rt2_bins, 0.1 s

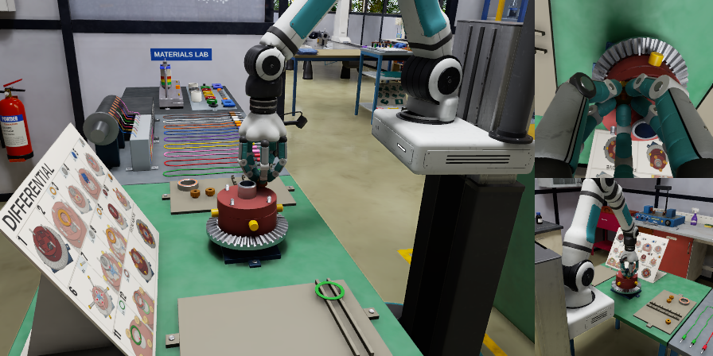R 497 153 147, 0 1 -100, 56 83 1, 18, tips 0 -17 146, 16 -5 147, 10 13 147, -10 13 147, -16 -6 146. Base. Camera 565 1079 513, -8 -92 -37, -100 8 2

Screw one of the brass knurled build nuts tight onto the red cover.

0 128 128 128 127 129 89 225 128 128 128 128 128 128 128 128 128 128 128 128 128 128 128 128 128 128
